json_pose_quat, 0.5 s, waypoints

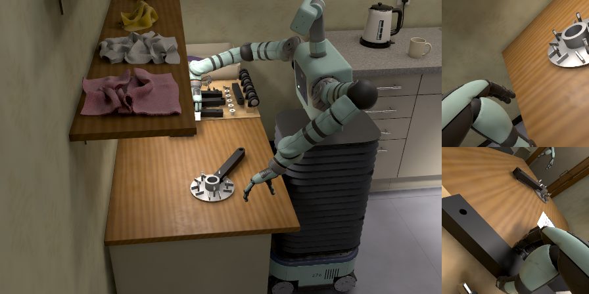R 526 -287 38, 7 0 -100, 0 100 0, 35, tips 13 15 104, 18 63 105, 3 64 105. L 359 471 105, 0 0 -100, -99 -17 0, 81, tips 13 10 103, 18 -89 104, 3 -89 105. Base. Camera 627 1745 1123, -9 -84 -54, -99 11 0
{"right": {"position": [0.526, -0.287, 0.038], "rotation": [0.035, -0.001, 0.999, 0.001], "gripper": 0.035, "thumb": [0.013, 0.015, 0.104], "index": [0.018, 0.063, 0.105], "middle": [0.003, 0.064, 0.105]}, "left": {"position": [0.359, 0.471, 0.105], "rotation": [0.001, 0.765, -0.644, 0.000], "gripper": 0.081, "thumb": [0.013, 0.010, 0.103], "index": [0.018, -0.089, 0.104], "middle": [0.003, -0.089, 0.105]}, "base": [0.000, 0.000, 0.000]}

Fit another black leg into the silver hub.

{"right": {"position": [0.527, -0.287, 0.038], "gripper": 0.014, "thumb": [0.015, 0.041, 0.098], "index": [0.017, 0.044, 0.101], "middle": [0.003, 0.054, 0.103]}}
